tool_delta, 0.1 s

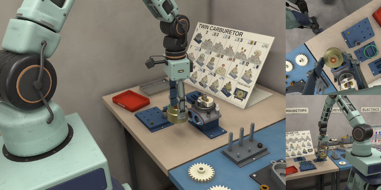R 71 485 829, -1 100 -1, -21 0 98, 69. Base. Camera 610, -4 46 89, 100 9 0

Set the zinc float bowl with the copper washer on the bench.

R506497540500500500491 B500500500
